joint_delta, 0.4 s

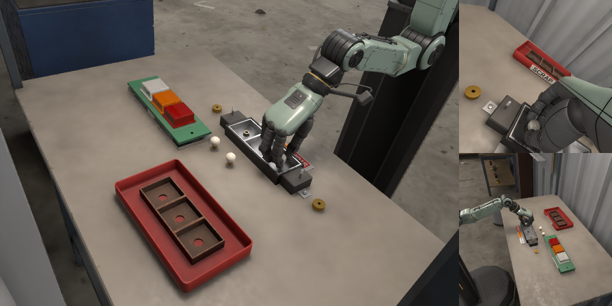R joints 13 -15 121 -2 -69 2, 468 -72 42, 0 0 -100, 97 -26 0, 14, tips 20 39 149, 31 72 150, 8 73 150, -13 49 75. Torso joints 761. Base. Camera 1071 214 597, -61 -44 -65, -65 75 10

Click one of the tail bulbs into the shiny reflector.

R499502501500497501486t501518495i499492498m499491497r500501495 B500500500
